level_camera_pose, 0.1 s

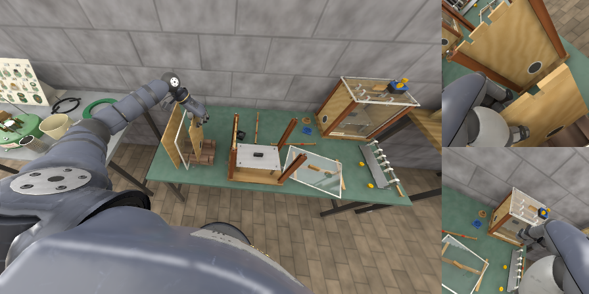R 491 146 220, 0 100 0, 36 0 93, 96, tips 15 -12 123, 21 106 124, 4 106 125, -13 107 122, -28 104 102. L -117 536 485, -14 99 3, -98 -14 17, 0, tips 16 -34 126, 22 -49 123, 4 -48 120, -12 -74 122, -28 -76 109. Base. Head 21 56. Camera 1528, 0 83 55, 100 0 0
R623536305500600500536500593096t500500500i500500500m500500500r500500500l500500500 L471634371486599503402486517000t500500500i500500500m500500500r500500500l500500500 B500500500 E500500

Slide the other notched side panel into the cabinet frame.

L471624371486599502402486517000t501471489i497514492m502510493r500500499 E499500
